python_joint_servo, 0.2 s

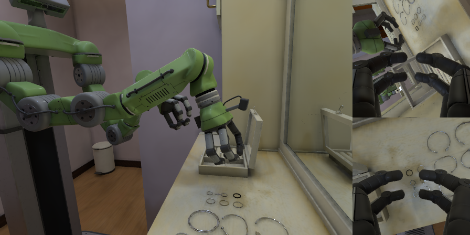R joints -5 47 34 35 134 115 -110, 758 -174 101, 36 -10 -93, -26 -97 0, 23, tips 18 -20 131, 18 19 131, -18 20 131, -18 -19 130. L joints -18 17 18 112 158 109 122, 612 -38 169, 70 -47 -53, -29 50 -82, 12, tips 18 14 131, 18 -14 131, -18 -14 131, -18 14 131. Torso joints 612. Camera 752 -654 311, -26 94 -20, 96 26 -5
right.servo_j([-0.082, 0.812, 0.589, 0.608, 2.347, 2.011, -1.927])
right.gripper.move(0.023)
right.move_thumb(0.018, -0.020, 0.131)
right.move_index(0.018, 0.019, 0.131)
right.move_middle(-0.018, 0.020, 0.131)
right.move_ring(-0.018, -0.019, 0.130)
left.servo_j([-0.323, 0.291, 0.314, 1.956, 2.751, 1.904, 2.126])
left.gripper.move(0.012)
left.move_thumb(0.018, 0.014, 0.131)
left.move_index(0.018, -0.014, 0.131)
left.move_middle(-0.018, -0.014, 0.131)
left.move_ring(-0.018, 0.014, 0.131)
torso.move(0.612)

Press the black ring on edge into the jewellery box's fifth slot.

right.servo_j([-0.082, 0.824, 0.583, 0.611, 2.340, 2.025, -1.935])
right.move_thumb(0.018, -0.019, 0.130)
right.move_index(0.018, 0.020, 0.131)
left.servo_j([-0.324, 0.298, 0.322, 1.951, 2.743, 1.918, 2.122])
torso.move(0.587)
